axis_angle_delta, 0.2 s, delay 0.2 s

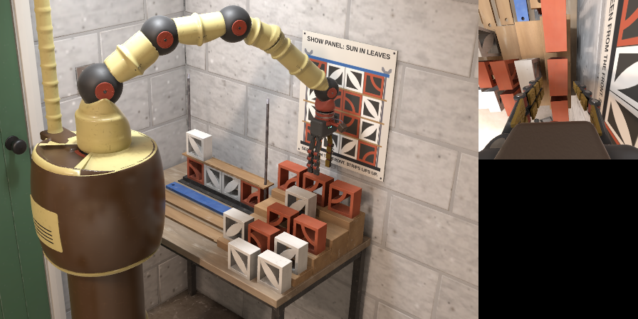R 737 -256 263, 0 0 -100, 100 6 0, 69. Base. Camera -917 -1638 1255, 61 67 -41, 74 -67 1

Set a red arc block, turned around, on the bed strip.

position: 0.0 -0.1 -1.4; rotation: -0.68 -0.73 0.04 0.4
base: 0.0 0.0 0.0
